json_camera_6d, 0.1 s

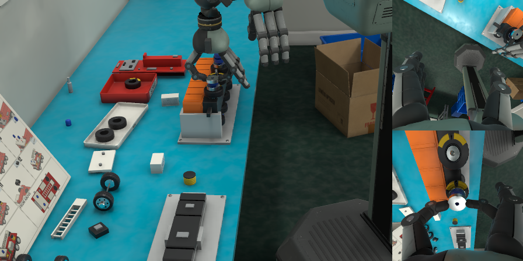R 44 -128 1570, 6 87 48, 99 2 -16, 29, tips 0 -25 128, 23 78 145, 0 22 130, -23 88 140. L 146 -187 1323, 7 87 49, -24 -46 86, 126, tips 0 76 145, 23 -74 147, 0 -74 147, -23 -74 147. Base. Camera 808, -7 -87 -49
{"right": {"position": [0.044, -0.128, 1.570], "rotation": [0.148, -0.486, 0.862, 0.987, 0.018, -0.159], "gripper": 0.029, "thumb": [0.000, -0.025, 0.128], "index": [0.023, 0.078, 0.145], "middle": [0.000, 0.022, 0.130], "ring": [-0.023, 0.088, 0.140]}, "left": {"position": [0.146, -0.187, 1.323], "rotation": [-0.969, 0.177, -0.175, -0.238, -0.458, 0.856], "gripper": 0.126, "thumb": [0.000, 0.076, 0.145], "index": [0.023, -0.074, 0.147], "middle": [0.000, -0.074, 0.147], "ring": [-0.023, -0.074, 0.147]}, "base": [0.000, 0.000, 0.000]}

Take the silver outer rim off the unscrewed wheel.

{"right": {"position": [0.044, -0.127, 1.571], "rotation": [0.147, -0.486, 0.861, 0.987, 0.016, -0.160], "gripper": 0.025, "thumb": [0.000, -0.027, 0.137], "index": [0.023, 0.077, 0.146], "middle": [0.000, 0.026, 0.140], "ring": [-0.023, 0.084, 0.142]}, "left": {"position": [0.146, -0.187, 1.324], "rotation": [-0.969, 0.176, -0.175, -0.238, -0.457, 0.857], "gripper": 0.126, "thumb": [0.000, 0.076, 0.145], "index": [0.023, -0.074, 0.147], "middle": [0.000, -0.074, 0.147], "ring": [-0.023, -0.074, 0.147]}, "base": [0.000, 0.000, 0.000]}
